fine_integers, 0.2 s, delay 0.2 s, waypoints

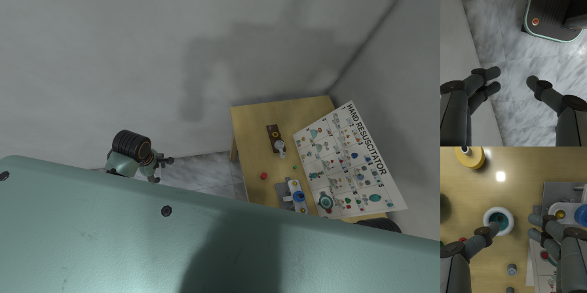R 174 -336 858, -6 11 -99, 92 39 -1, 38, tips 0 -28 146, 12 27 147, -12 27 147. L 271 276 918, 0 0 -100, -99 -17 0, 34, tips 0 26 145, 12 -25 147, -12 -25 146. Base. Camera 110 11 1605, 41 8 -91, 20 -98 0
17369,-33620,85836,-16707,-25260,-972,3758,0,-2766,14578,1151,2717,14692,-1151,2687,14682,27118,27622,91809,-24017,20190,-26,3438,0,2617,14524,1152,-2529,14695,-1152,-2533,14650,0,0,0

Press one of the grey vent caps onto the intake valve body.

16941,-37325,83703,-12828,-27476,-1384,3813,0,-2796,14584,1152,2741,14699,-1151,2720,14714,27100,27629,91748,-24019,20190,-16,3408,0,2644,14593,1152,-2540,14690,-1152,-2544,14644,-4,1,15
